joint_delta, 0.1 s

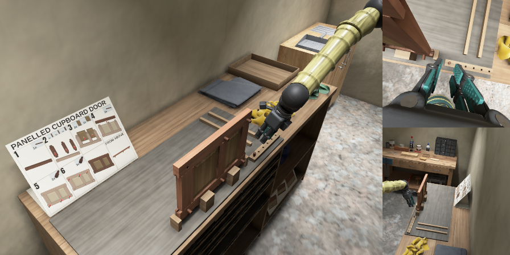R joints 122 36 51 113 -95 -65 98, 751 -155 183, 33 -14 -93, -40 -92 -1, 28. Torso joints 679. Base. Camera 680 794 918, 30 -73 -61, -93 -38 0

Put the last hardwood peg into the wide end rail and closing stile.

R453516509433591511371500 B500500500
